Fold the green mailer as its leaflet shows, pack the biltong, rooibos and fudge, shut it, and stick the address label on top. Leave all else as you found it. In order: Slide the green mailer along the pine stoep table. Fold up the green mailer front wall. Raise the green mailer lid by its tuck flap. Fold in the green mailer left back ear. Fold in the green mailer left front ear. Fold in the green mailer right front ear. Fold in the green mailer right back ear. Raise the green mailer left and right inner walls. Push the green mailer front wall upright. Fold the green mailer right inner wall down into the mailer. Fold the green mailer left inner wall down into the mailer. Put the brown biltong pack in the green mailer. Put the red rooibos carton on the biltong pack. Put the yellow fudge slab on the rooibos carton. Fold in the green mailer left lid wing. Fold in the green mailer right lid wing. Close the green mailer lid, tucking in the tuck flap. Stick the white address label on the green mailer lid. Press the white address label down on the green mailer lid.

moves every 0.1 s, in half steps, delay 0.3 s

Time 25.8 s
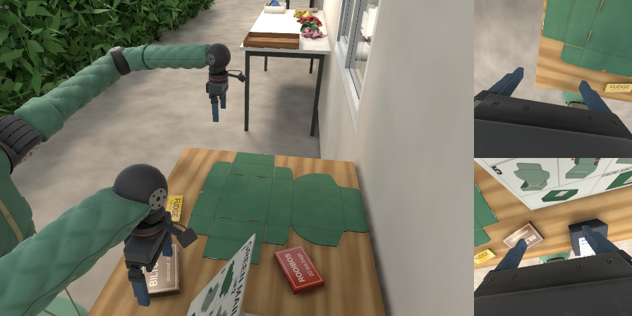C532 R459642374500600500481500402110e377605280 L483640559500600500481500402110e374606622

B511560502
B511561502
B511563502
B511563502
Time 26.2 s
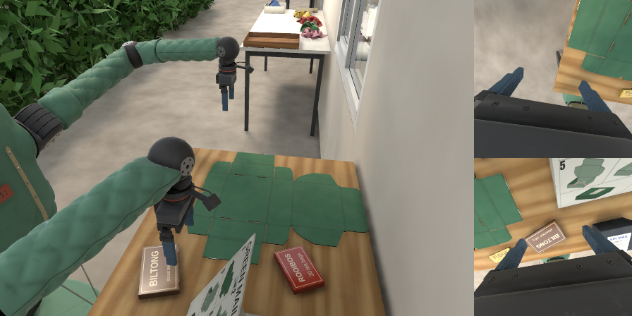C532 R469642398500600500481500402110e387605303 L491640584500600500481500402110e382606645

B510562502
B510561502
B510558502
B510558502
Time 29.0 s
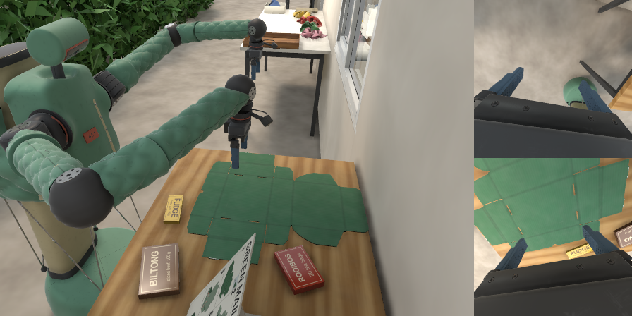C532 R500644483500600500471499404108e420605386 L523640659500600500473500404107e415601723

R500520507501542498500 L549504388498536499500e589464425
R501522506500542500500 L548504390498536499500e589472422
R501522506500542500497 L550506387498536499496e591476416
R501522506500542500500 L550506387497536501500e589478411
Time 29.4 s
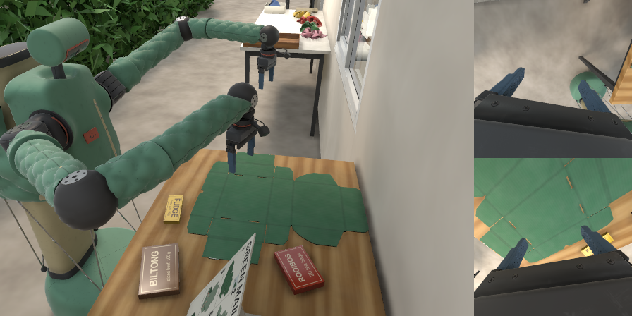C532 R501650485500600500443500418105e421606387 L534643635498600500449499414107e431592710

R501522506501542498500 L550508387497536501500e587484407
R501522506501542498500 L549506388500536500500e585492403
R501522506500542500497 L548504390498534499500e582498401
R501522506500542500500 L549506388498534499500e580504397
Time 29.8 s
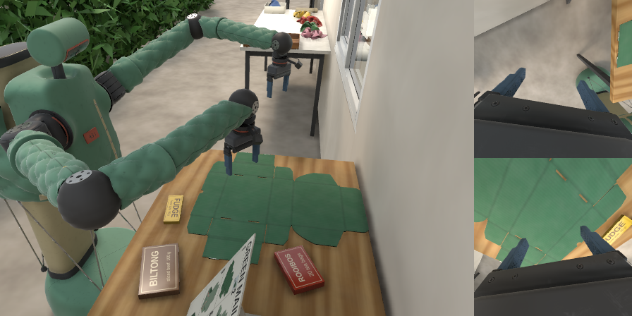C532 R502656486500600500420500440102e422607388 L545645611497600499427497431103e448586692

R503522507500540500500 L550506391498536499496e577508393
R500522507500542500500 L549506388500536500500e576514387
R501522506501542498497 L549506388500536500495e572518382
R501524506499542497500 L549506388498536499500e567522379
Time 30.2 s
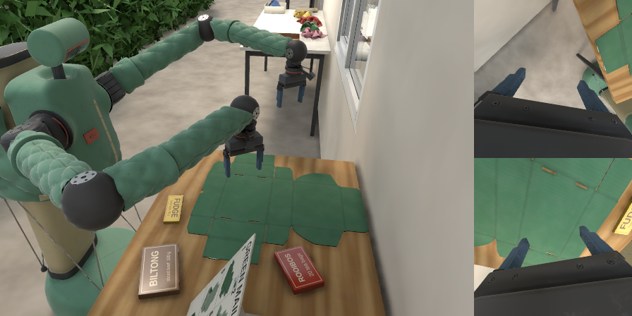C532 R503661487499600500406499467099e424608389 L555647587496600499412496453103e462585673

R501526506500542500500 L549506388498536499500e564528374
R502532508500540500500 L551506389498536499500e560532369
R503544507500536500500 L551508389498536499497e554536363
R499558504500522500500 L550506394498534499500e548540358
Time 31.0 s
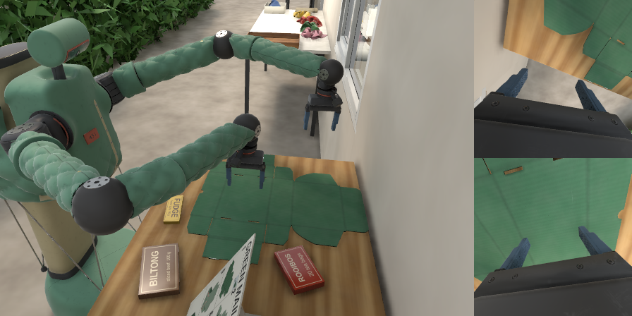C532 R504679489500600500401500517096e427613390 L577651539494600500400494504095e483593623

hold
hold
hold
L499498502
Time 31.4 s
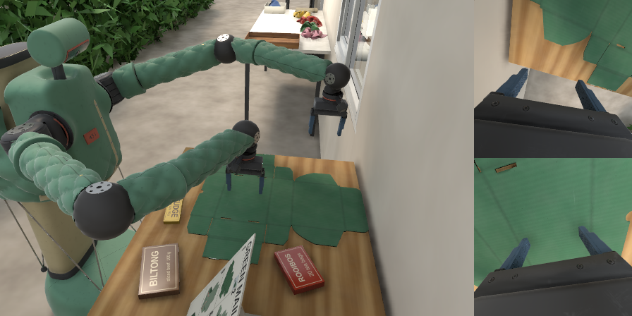C532 R504681490500600500401500517096e427614390 L578651537495600500400495507095e483593620

L498494503
hold
hold
R499498502 L498498503
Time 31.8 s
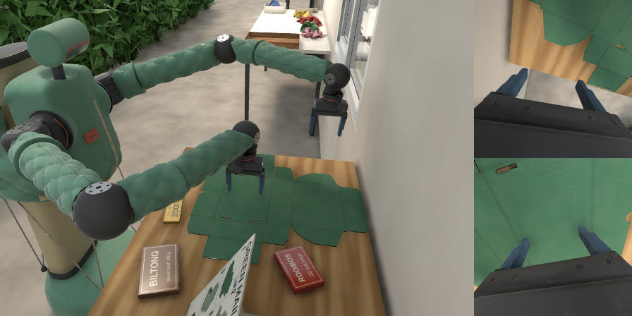C532 R504681489500600500401500517096e427614390 L578651536495600501400495507095e483593620

hold
R498506503
R498520506499502502500
R499528504
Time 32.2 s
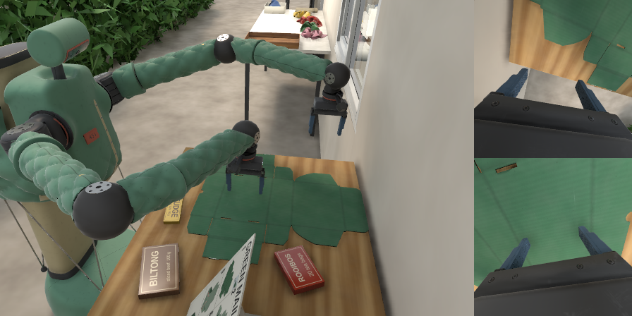C532 R504681489500600500401500517096e427614390 L578651537495600500400495507095e483593620

R499524504
R498514503
R499510502
R494512513500498500500
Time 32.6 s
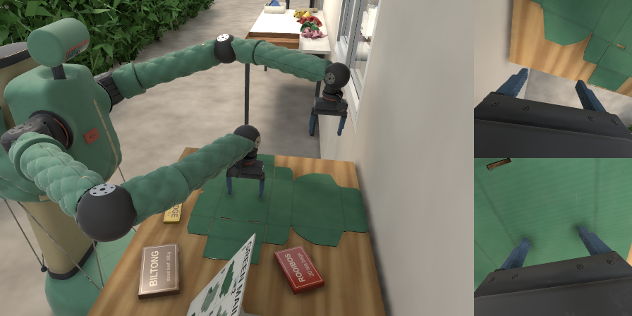C532 R504686490499600500402499518096e428617390 L578651537495600500400495507095e483593620

R486512532500496500500e521504522
R480512547500494500500e527504528
R479512553500492500500
R477512552500492500500
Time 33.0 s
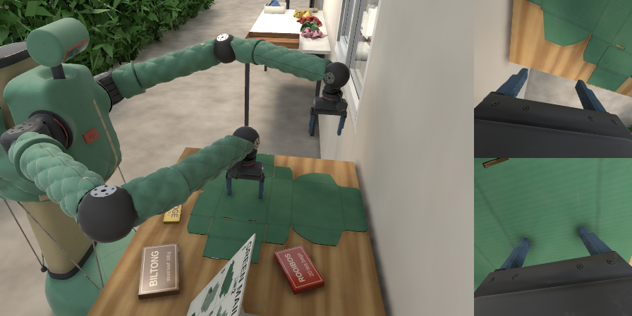C532 R503687492500600500401500517096e429616392 L578651537495600500400495507095e483593620

R477512552500492500500
R477512552500492500500
R477512552500492500500
R481512543500492500500 L506512480
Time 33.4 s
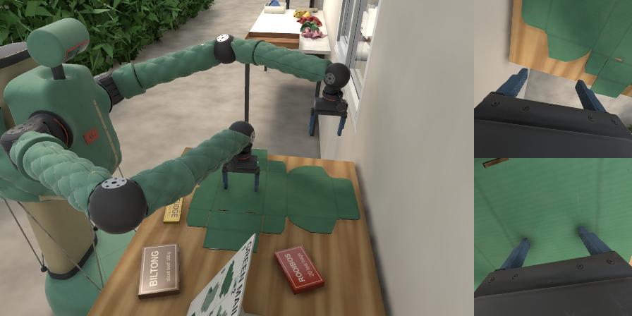C532 R500687503500600499401500512096e434616397 L578651537495600500400495507095e483594620

R490512522 L520542441
R496504507 L528566408
R496490502 L532576399e518578353
R476478510 L527582417e510578364
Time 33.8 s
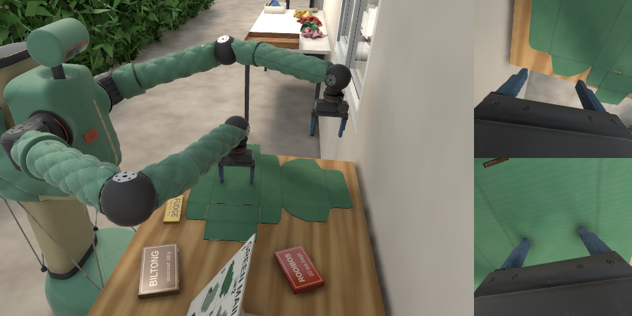C532 R497687510500600499400500508096e437616400 L580655531495600500400495507095e485597613

R439472522499500497500 L514594444e509586397
R409474530499500494500 L505580472e505574428
R404480531501500496500 L500538493e503548453
R404482531501500496500 L497506501498500499500
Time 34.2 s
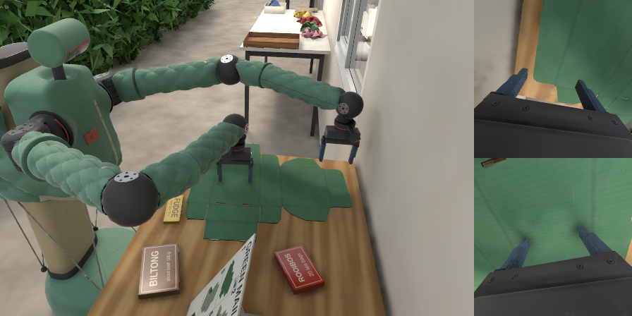C532 R491684512501600499400501507096e436613400 L586674513494600501400494507095e487611591

R406482528501500496500e497486501
R428486521e499490502
R463492511e502502504
Re505512503
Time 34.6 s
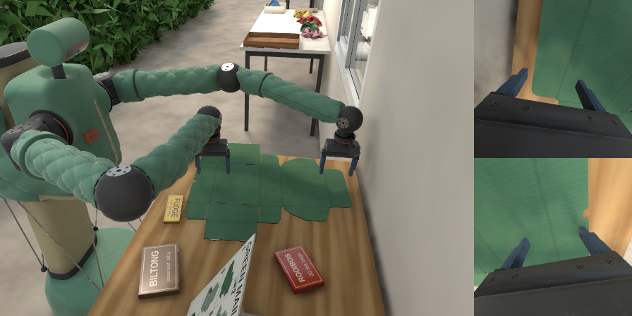C532 R471680519505600500400505507096e435609399 L586679512495600500400495507095e488614589

hold
hold
hold
R498496503
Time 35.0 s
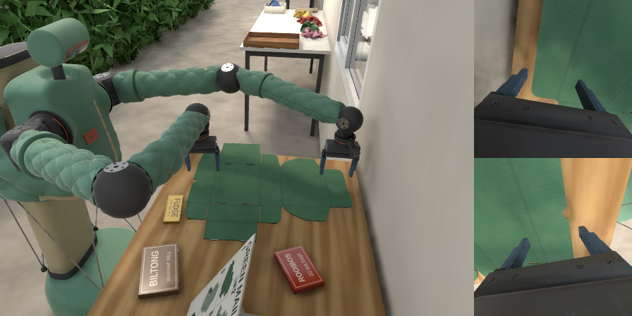C532 R467680520505600500400505507096e435608399 L586680511495600500400495507095e488614589

R497494505
hold
hold
R501514503498500496500 L500512500501502503500
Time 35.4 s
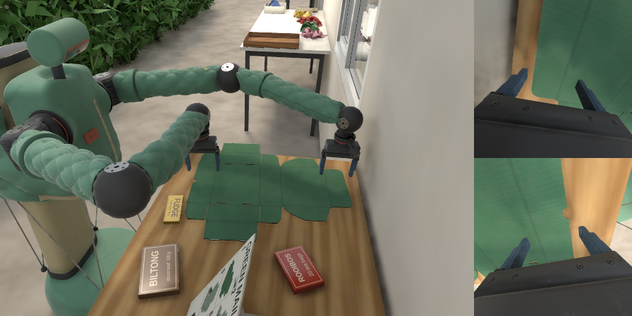C532 R466679520505600500400505507096e435608400 L586680512495600500400495507095e488614589

R502530504499500494500 L501526498
R502532504499500494500 L497532498502502504500
R502522501499502494500 L495522504501500503500
R503514502 L491512503501500503500
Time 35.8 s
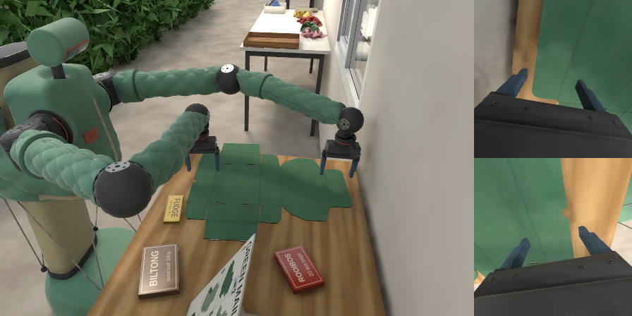C532 R467682520507600499400507507096e435610400 L587683511493600500401493508095e488617586

R506508502 L488506507
R512504503501500503497 L483504503499500497500
R518504502501500506500 L482502505499500494500
R513504502 L488502504
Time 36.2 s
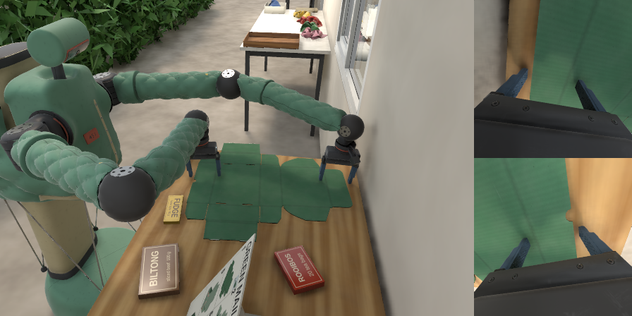C532 R468686520509600499401509508097e436612400 L586687511491600501401491508095e488619586

R506502502 L492500502
hold
hold
L492498502
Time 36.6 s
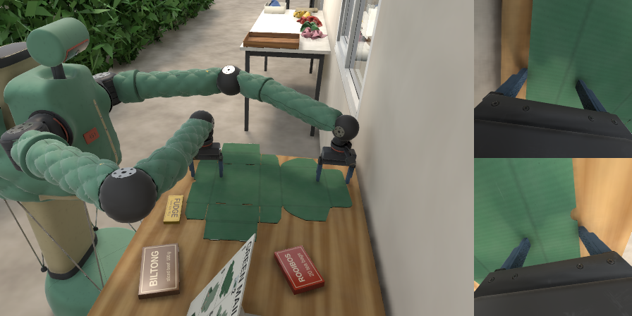C532 R469687520504600499400504508095e437613401 L584687511495600501400495508097e488617591

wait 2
R506502502501500503500 L492500502499500494500
R506502502500500510500 L492500502497500486500e500496514
R508498503502500516500 L489496502498500482500
R509496501501500520500 L489494502499500480500
R510494500502500526500e511514512 L487494501500500478500
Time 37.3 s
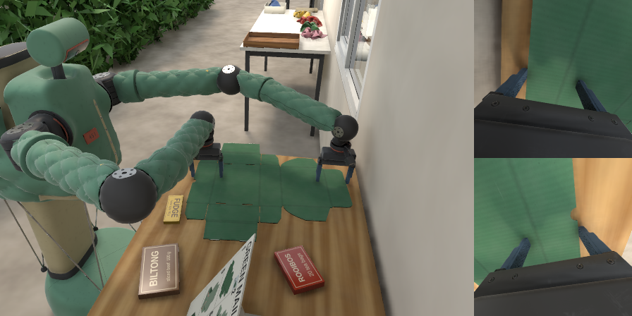C532 R470687520501600500400501507095e437614401 L584687511499600500400499508097e488614595

R512492501501500530500 L486494500500500476500
R514492500501502530500 L484494502498500474500
R516494501503502528500 L483494500499502477500e494480523
R517490500502500518500 L484494502500502483500e496482509
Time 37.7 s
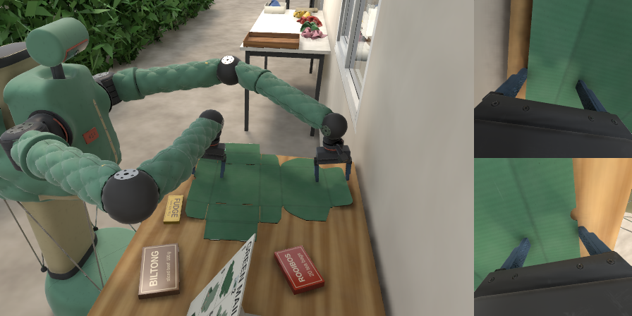C532 R470685520484599501402484507095e439615402 L584685511516599499402516507096e488607604

R513490499500500507504 L484494502e498494503
R502500501 L494502501500500500500e505518489
R486508503498500496500 L507508500500500507500e509536472
R479512503499500487500 L514510500502500516500
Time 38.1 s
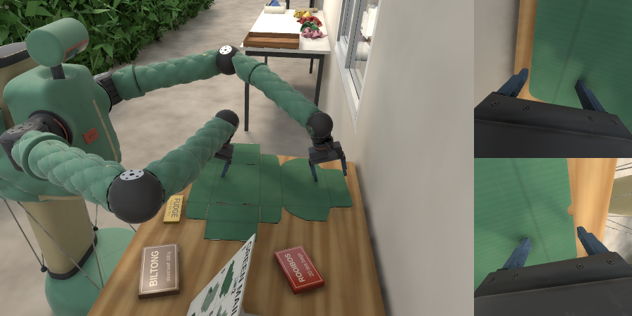C532 R473682520468595502405468507094e440617404 L581682511531595497405531508095e486600610

R472514503499500477500 L522512500501498520500
R469516503499500473500 L523514499501498523500
R472518503499500473500 L520514499500500524500
R484516502499500477500 L508514498500500522500
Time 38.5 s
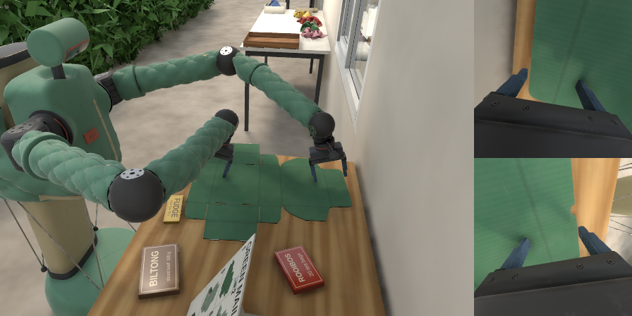C532 R471683520476597501403476508095e439615403 L583684511522598499403522508095e487606604

R494512501498500482500 L497512501500500517500
R506508502 L483506503
R516504501 L476502503
R515502503499500504500e507506507 L482500505
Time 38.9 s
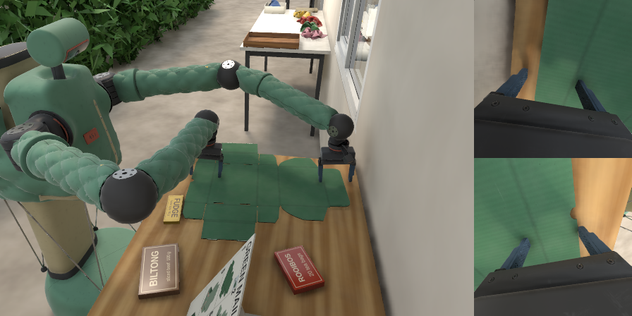C532 R468686520497600500400497508095e437613401 L587687511503600500400503508095e488615593

R506500502500500510500 L492498502498498492500
R503494499501500523500 L497494501499498480500e499486512
R504488501502500533500 L494488501499500470500
R507486500501500537500 L492486502498500467500
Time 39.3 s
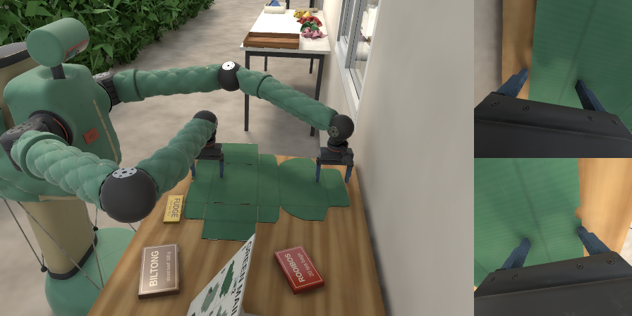C532 R470687520498600500400498508094e437613401 L584687511502600500400502508095e488614597

R509488501503500536500 L489486502499500470500
R507492500501500523500 L480478501500502486500
L474470502499502504486e499494497
L479460503500500522500e504510473
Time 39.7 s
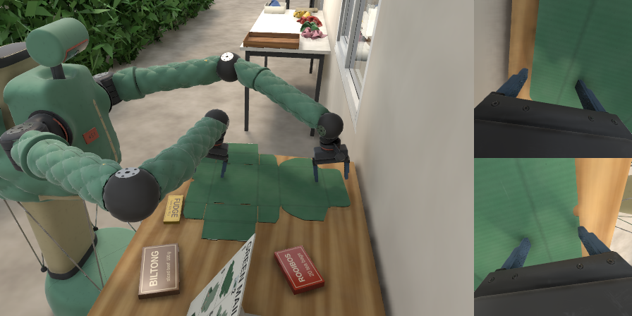C532 R471684520476597501403476507093e439616403 L583684511522598499403522507094e487604606

L483454503503500531460e505524453
L484466502503500531500e507534447
L489476502500500524461e508530450
L492496504500500514500
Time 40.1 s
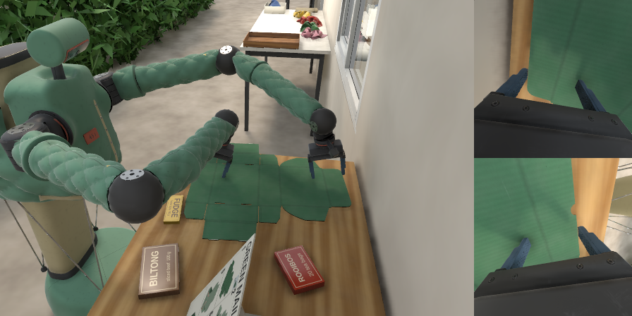C532 R472683520471596502405471507094e440616404 L579678512515599499401515508080e487602605

L494508501499500504473
L502514501
R498500503 L509508501500500500491
R509486501499500494500 L506502502
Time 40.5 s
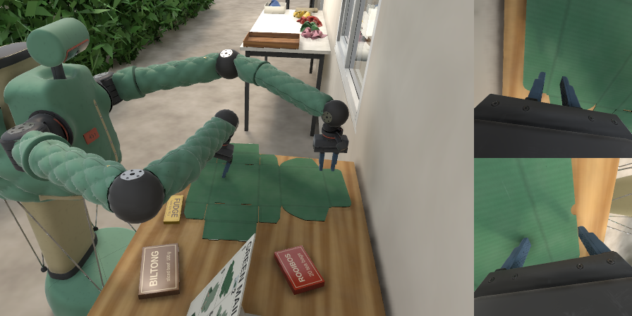C532 R472683520471596502405471507094e440616404 L577675512500600500400500508020e487605601

R519468501500500483485
R519456501497500472500 L499494504
R513456502496500466460
R511464502497500469500e491472496
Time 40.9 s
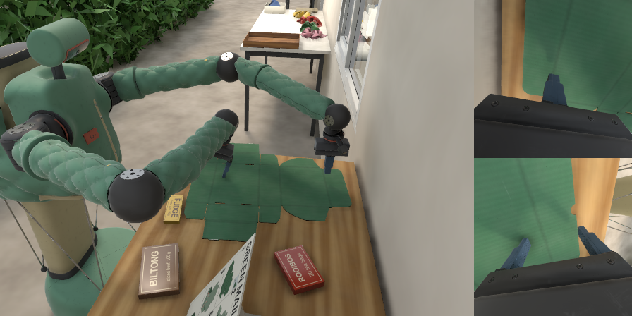C532 R474681520474597502404474507095e439613403 L579678511500600500400500508000e487606600

R509474501500500476472e491478496
R509482501500500486500
R509488501
R510494500
